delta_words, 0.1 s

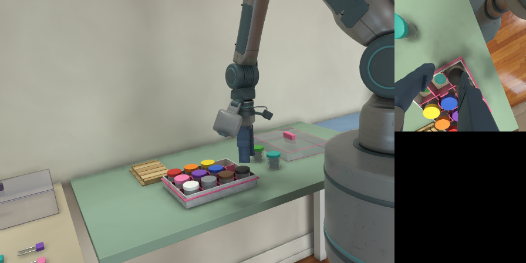R 105 393 1010, -4 99 -11, -34 -12 -93, 53. Base. Camera 482, -3 28 96, 100 10 0

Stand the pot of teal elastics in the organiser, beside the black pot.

R right 37 up 6 away 36 cw 1 B500500500
